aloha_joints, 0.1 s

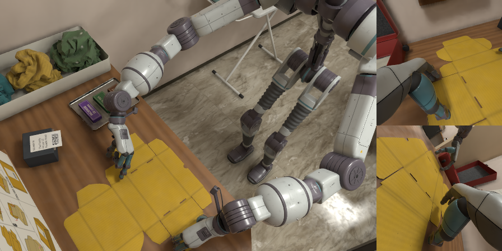R joints 71 30 -50 60 92 -44 -90, 935 -173 812, 53 6 -84, 12 98 15, 68, tips 22 -2 153, 22 118 155, 9 55 93. L joints 62 28 -32 73 47 -65 25, 873 206 817, -13 -34 -93, -99 0 13, 100, tips 21 2 154, 30 -118 155, 6 -118 154. Torso joints 495. Base. Camera 1148 366 1895, -43 -38 -82, -76 64 10
[1.077, 0.486, -0.563, 1.269, 0.825, -1.129, 0.441, 0.84, 0.021, 0.002, 0.154, 0.030, -0.118, 0.155, 0.006, -0.118, 0.154, 1.239, 0.519, -0.878, 1.054, 1.597, -0.770, -1.575, 0.57, 0.022, -0.002, 0.153, 0.022, 0.118, 0.155, 0.009, 0.055, 0.093, 0.495, 0.000, 0.000, 0.000]

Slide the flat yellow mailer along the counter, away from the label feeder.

[1.066, 0.491, -0.562, 1.285, 0.823, -1.129, 0.448, 0.84, 0.021, 0.003, 0.153, 0.030, -0.118, 0.155, 0.006, -0.119, 0.154, 1.214, 0.540, -0.879, 1.101, 1.584, -0.756, -1.550, 0.57, 0.022, -0.002, 0.153, 0.022, 0.118, 0.155, 0.009, 0.055, 0.093, 0.495, 0.000, 0.000, 0.000]
